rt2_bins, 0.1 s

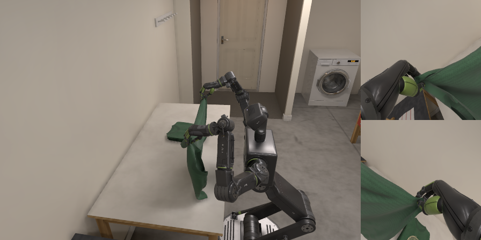R 384 -267 497, 41 8 -91, 89 16 42, 0, tips 17 50 120, 27 59 126, 4 56 124, -12 52 122, -28 54 109. L 387 264 493, 42 -6 -91, -89 14 -43, 0, tips 15 -43 122, 16 -59 125, 4 -56 125, -13 -52 122, -27 -53 109. Base. Camera 186 1280 1201, 21 -85 -49, -98 -20 -6

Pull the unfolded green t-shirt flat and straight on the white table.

0 122 127 140 129 126 129 255 128 128 128 128 128 128 128 128 128 128 128 128 128 128 128 121 127 139 128 126 128 255 128 128 128 128 128 128 128 128 128 128 128 128 128 128 128 128 128 128
